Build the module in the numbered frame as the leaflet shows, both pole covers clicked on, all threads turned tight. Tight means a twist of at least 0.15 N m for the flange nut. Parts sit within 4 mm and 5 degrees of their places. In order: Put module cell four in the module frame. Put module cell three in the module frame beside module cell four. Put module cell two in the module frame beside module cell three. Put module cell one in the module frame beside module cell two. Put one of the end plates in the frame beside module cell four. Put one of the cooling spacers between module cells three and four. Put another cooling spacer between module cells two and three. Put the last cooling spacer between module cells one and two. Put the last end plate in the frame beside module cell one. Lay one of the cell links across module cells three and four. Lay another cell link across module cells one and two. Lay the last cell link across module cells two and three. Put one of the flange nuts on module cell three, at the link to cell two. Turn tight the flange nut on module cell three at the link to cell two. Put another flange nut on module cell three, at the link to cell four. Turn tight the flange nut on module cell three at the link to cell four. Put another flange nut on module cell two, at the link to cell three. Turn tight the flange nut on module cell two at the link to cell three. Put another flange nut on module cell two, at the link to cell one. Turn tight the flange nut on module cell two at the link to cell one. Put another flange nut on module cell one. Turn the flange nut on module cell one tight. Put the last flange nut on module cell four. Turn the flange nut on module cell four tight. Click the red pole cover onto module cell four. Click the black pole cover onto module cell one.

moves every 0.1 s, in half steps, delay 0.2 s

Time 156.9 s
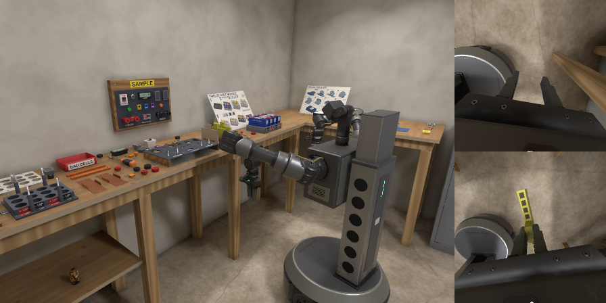C518 R661671727500600500556500583013e718587713 L534686607500600500452500588046e502588563

R501454498e500456500 L500456500e500456500
R500456500e500456500 L500456500e500456500
R500458500e500458500 L501458498e500458500
R500462500e499460502 L501462498e499460502
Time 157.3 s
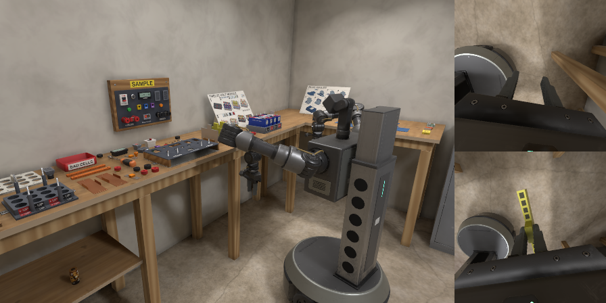C518 R661662727500600500556500583013e718578713 L534677607500600500452500588046e502580563

R500466500e499460502 L500468500e499464504
R501474498e499470502 L500476500e499472504
R500482500e500480500 L500484500e499482502
Re502492501 L500490500e500490500
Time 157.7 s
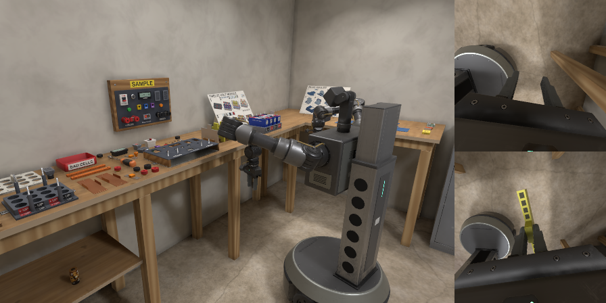C518 R661655727500600500556500583013e718571713 L534670607500600500452500588046e501573563

hold
hold
hold
hold
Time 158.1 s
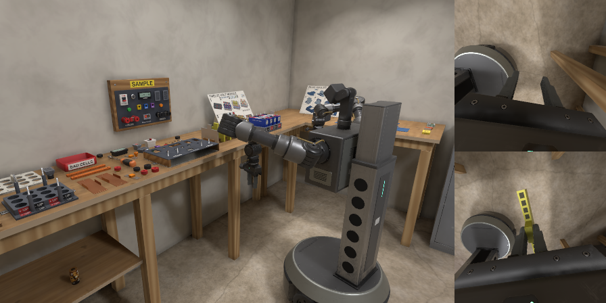C518 R661654727500600500556500583013e718570713 L534669607500600500452500588046e501572563

R501494498 L498494499
R501488498e500488500 L498488499e500490500
R500480500e500480500 L500480500e500482500
R500472500e500472500 L502474501e499474502
R500468500e500468500 L500468500e500468500
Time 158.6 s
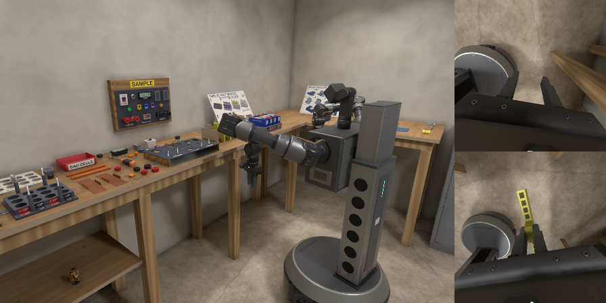C518 R661652727500600500556500583013e718568713 L533666607500600500452500588046e501570563

R500458500e500458500 L500460500e500460500
R500452500e500454500 L501454498e500454500
R500446500e501450498 L501448498e501450498
R500444500e501450498 L500444500e501446496
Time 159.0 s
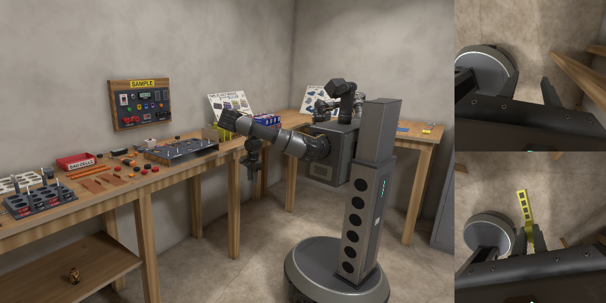C518 R661643727500600500556500583013e718561713 L534659607500600500452500588046e501563563

R500446500e501450498 L500446500e501448496
R498448499e501452498 L500450500e501450498
R498456499e500456500 L501456498e500458500
R500456500e500456500 L500458500e500458500
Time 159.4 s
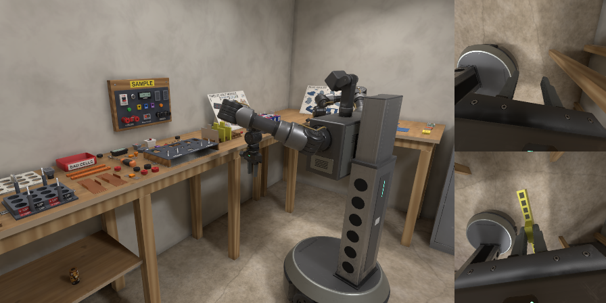C518 R661635727500600500556500583013e718551713 L534649607500600500452500588046e502553562

R500458500e502458501 L500458500e499458502
R500454500e502456501 L500456500e499456502
R501454498e500454500 L500454500e500454500
R500454500e500454500 L500454500e500454500
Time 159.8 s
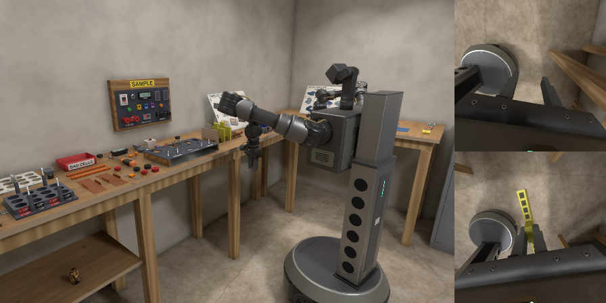C518 R661625727500600500556500583013e718543713 L534640607500600500452500588046e502544563

R500452500e500452500 L500454500e500454500
R500452500e500452500 L500454500e500454500
R501454498e500454500 L501456498e500454500
R501452498e500454500 L501452498e501452498
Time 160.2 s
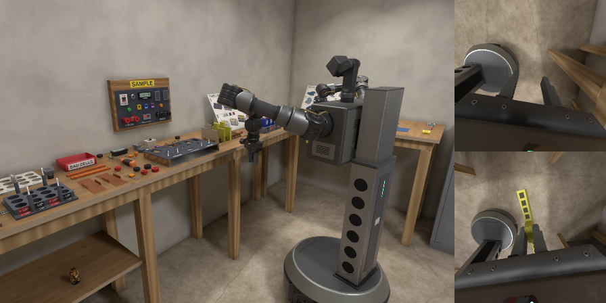C518 R661616727500600500556500583013e718534713 L533631607500600500452500588046e502536563

R500452500e500454500 L500452500e500452500
R500452500e500452500 L500452500e500454500
R500454500e500454500 L500456500e499456502
R500454500e500454500 L500454500e500454500
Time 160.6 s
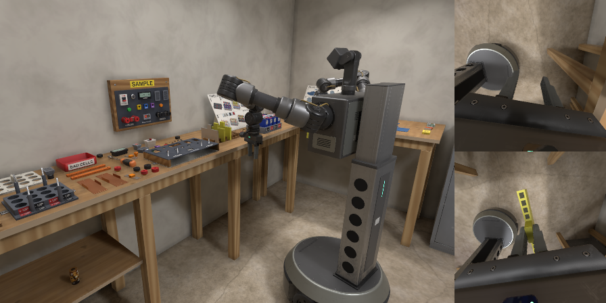C518 R661608727500600500556500583013e718525713 L534623607500600500452500588046e502527562

R500454500e500456500 L500456500e500456500
R500454500e500456500 L500454500e500456500
R500454500e500454500 L500454500e500456500
R500456500e500454500 L500456500e500454500
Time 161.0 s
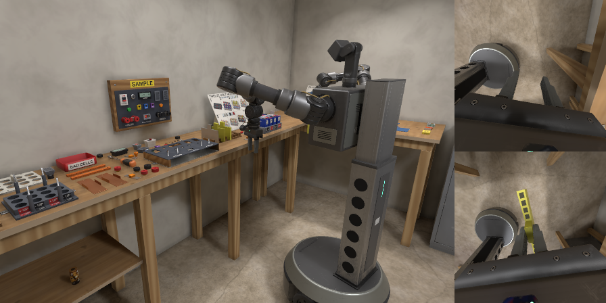C518 R661600727500600500556500583013e718517713 L534615607500600500452500588046e502518563

R500456500e500454500 L501456498e500456500
R500452500e500454500 L501454498e500454500
R500450500e500452500 L500452500e500454500
R501450498e500452500 L500452500e500452500
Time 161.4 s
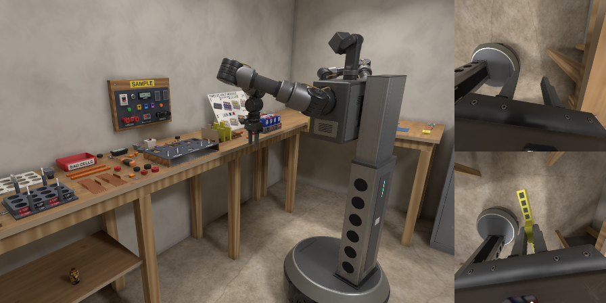C518 R661590727500600500556500583013e718508713 L534605607500600500452500588046e502509562

R501450498e500452500 L500450500e500452500
R500450500e500452500 L500452500e500450500
R500452500e500452500 L500452500e500452500
R500454500e500452500 L500454500e500454500
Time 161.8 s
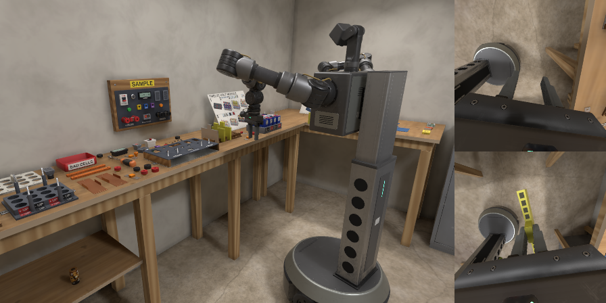C518 R661580727500600500556500583013e718499713 L534596607500600500452500588046e502500562

R498454499e500454500 L500454500e500454500
R498454499e500456500 L501456498e500456500
R500454500e500456500 L501454498e500454500
R501454498e500454500 L500454500e500456500
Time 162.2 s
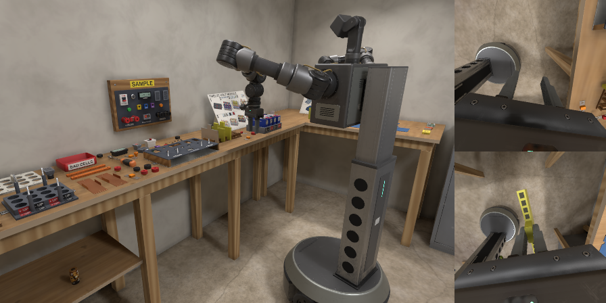C518 R661572727500600500556500583013e718490713 L534587607500600500452500588046e502491563

R501454498e500454500 L500454500e500454500
R501454498e500454500 L500456500e500454500
R500454500e500454500 L501456498e500454500
R500456500e500454500 L500456500e500456500
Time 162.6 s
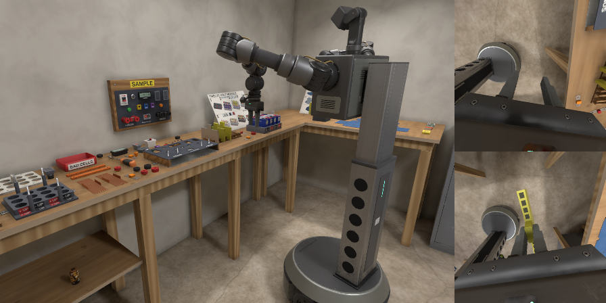C518 R661564727500600500556500583013e718481713 L534579607500600500452500588046e502482563

R500460500e500458500 L500460500e499460502
R500464500e499460502 L500464500e499462504
R500472500e499468502 L500474500e499470504
R500480500e499476502 L500480500e499478502
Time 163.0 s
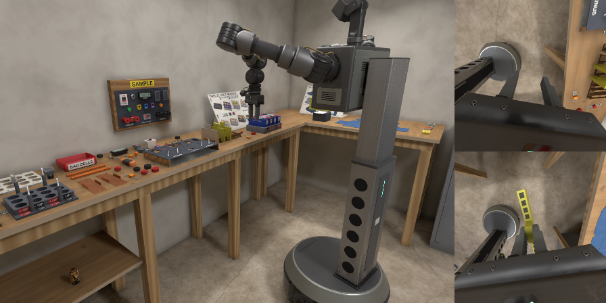C518 R661557727500600500556500583013e718473713 L534571607500600500452500588046e502475563

R500488500e500488500 L498488499e500488500
hold
hold
hold
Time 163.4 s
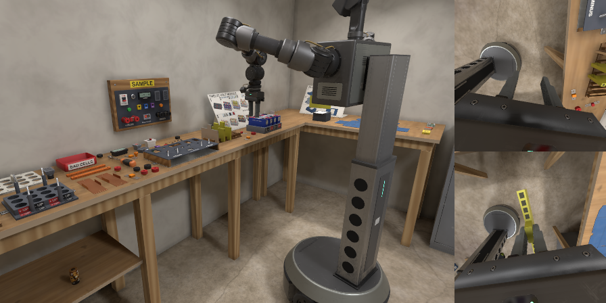C518 R661554727500600500556500583013e718470713 L533569607500600500452500588046e501472563

B500500501
B500500506
B500500515
B500500526
L499500497 B500500536
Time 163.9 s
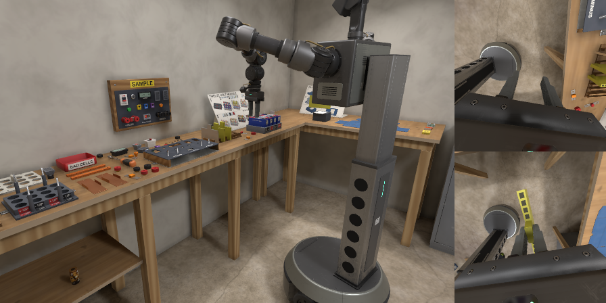C518 R659554727500600500555500583013e716470714 L533569605500600500450500587046e502472561

B500500544
R496498499 L500500496 B500500551
R496498499 B500500558
B500500566
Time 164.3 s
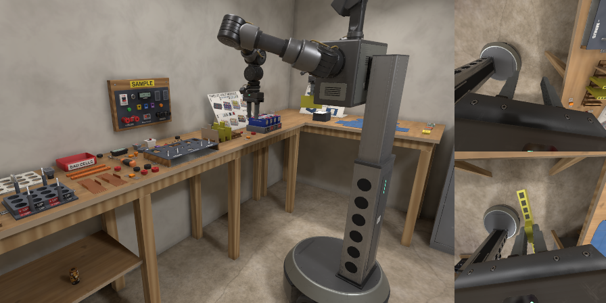C518 R637554727500600500543500590013e698470721 L530569588500600500439500579046e504472543

B500500571
R499498497 L499500497 B500500576
B500500580
B500500583
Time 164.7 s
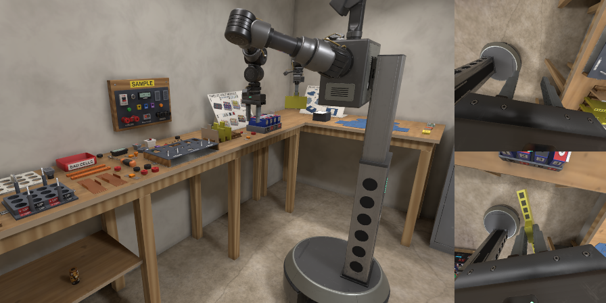C518 R605554720500600500523500597013e668470727 L529569562500600500424500565046e513472514

L501498498 B500500587
B500500587
B500500588
B500500585
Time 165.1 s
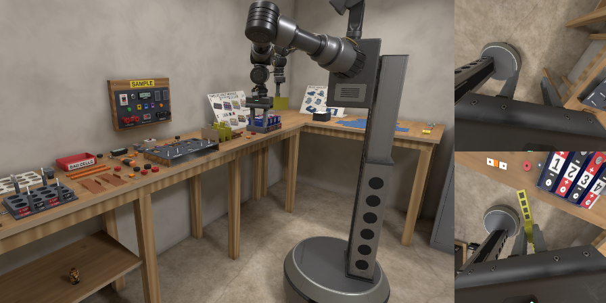C518 R570554704500600500499500600013e630470727 L536569533500600500410500544046e532472482

B500500584
B500500580
B500500575
B500500570
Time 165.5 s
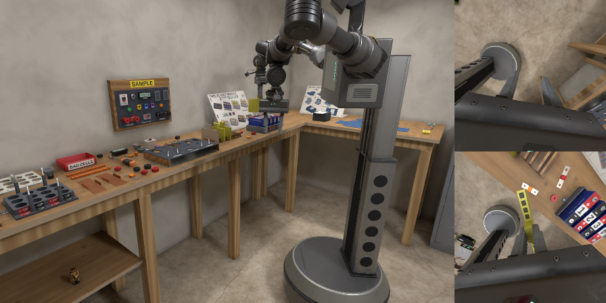C518 R545554685500600500478500598013e594470717 L547569509500600500403500524046e557472456

B500500565
B500500558
L499500502 B500500550
B500500541
